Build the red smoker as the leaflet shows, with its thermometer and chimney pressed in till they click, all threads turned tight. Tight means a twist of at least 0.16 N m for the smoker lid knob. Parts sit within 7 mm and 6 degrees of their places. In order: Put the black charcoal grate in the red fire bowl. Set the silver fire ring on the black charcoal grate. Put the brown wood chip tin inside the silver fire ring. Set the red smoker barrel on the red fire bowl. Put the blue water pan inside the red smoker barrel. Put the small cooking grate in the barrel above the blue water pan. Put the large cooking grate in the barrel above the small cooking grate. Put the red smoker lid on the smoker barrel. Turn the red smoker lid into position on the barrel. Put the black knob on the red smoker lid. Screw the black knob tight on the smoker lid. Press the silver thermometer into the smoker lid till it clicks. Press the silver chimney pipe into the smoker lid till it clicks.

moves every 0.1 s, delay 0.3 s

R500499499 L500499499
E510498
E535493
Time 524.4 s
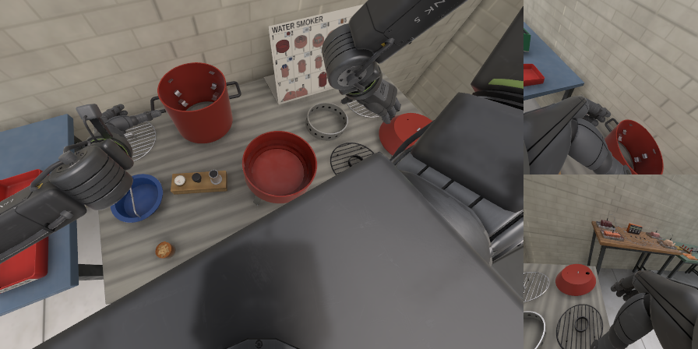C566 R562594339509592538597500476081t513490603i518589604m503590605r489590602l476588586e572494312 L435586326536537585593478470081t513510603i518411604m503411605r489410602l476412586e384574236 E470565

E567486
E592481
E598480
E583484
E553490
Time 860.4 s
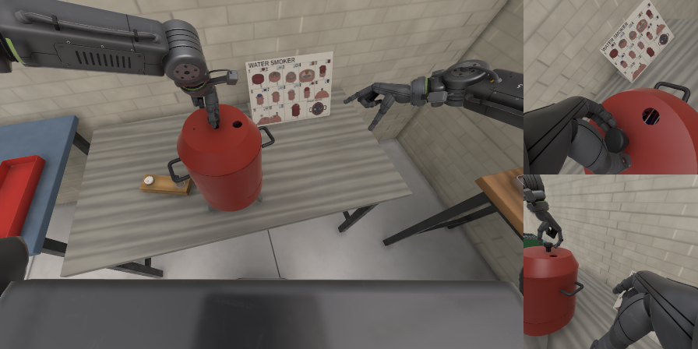C560 R565599355445582483444479580059t513491604i513588604m505536562r492534555l482532550e618546276 L469597350502597477510477403040t514487605i520435605m505434605r492465550l481466545e409523299 E500559

hold
Ll500500501
Lr500500501
Ll501500501
Ll501501501
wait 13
L500499499t499502500i500498500m500498500
L500498500499499499500t499497500i500503500m500502500
Lt500495500i500505500m500505500
Lt500495500
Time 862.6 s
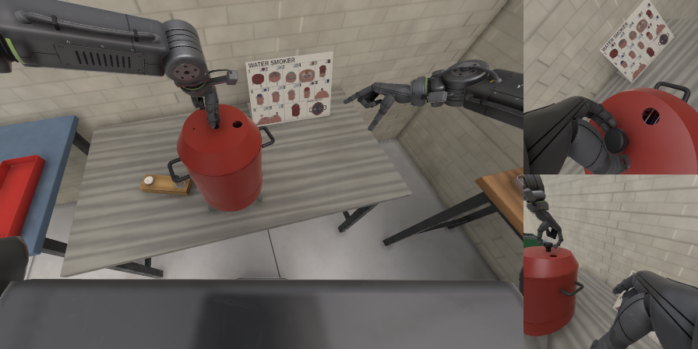C560 R565599355445582483444479580059t513491604i513588604m505536562r492534555l482532550e618546276 L469597350502597477510477403040t513487605i520434605m505434605r492466555l482467550e409523299 E500559

Lt500495500i500505500m500504500
Lt500496500i500505500m500504500
Lt500496500m500504500
Lt500501500m500504500
Lt500494499i500503500m500502500
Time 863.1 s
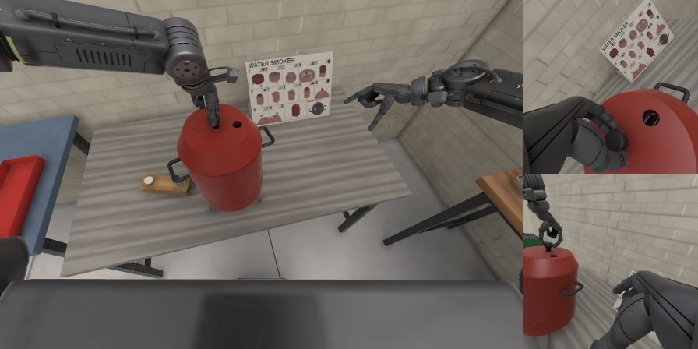C560 R565599355445582483444479580059t513491604i513588604m505536562r492534555l482532550e618546276 L469597351503597476510475404030t513482605i520440605m505439605r492466555l482467550e409523299 E500559

L499500498t501482495i499508498m500507498r500500498l500499498
Lt503471490i498513496m499512495l500500498
Lt503469488i498515495m499514494r500500498l501500498
Li498516495m499515494r500500498l501500498
Lr500500498
Lt504470488r500500498l500500498
Lr500500498l500500498
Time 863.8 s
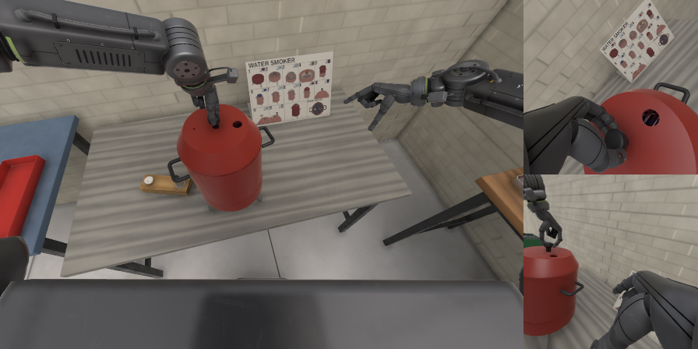C560 R565599356445582483444479580059t513491604i513588604m505536562r492534555l482532550e618546276 L469597351503597476510476404024t512479604i520443605m504442605r492466553l483467547e409523299 E500559

L499500499500500500500
Lr500500498l500500498
hold
hold
Lr499499498l500499499
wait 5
L498498499
L498497499
L498497499500497500500
L499497498500493500500
L499497497500488500500
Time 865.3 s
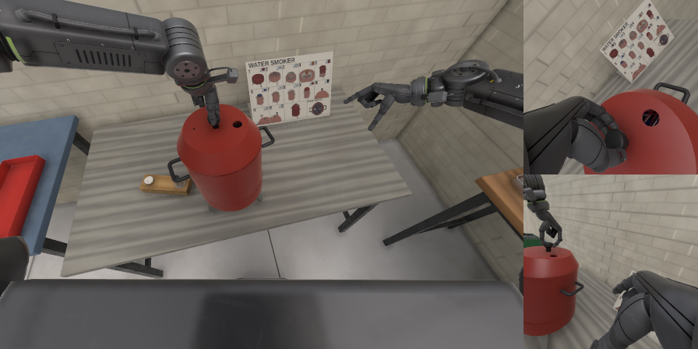C560 R565599356445582483444479580059t513491604i513588604m505536562r492534555l482532550e618546276 L469597351503597476510476404024t513479604i520443605m504443605r491465547l482466543e409523299 E500559

L499497497500485500500
L500497497500482500500e511494504
L500497497500482500500
L500497497500484500500
L500497497500487500500
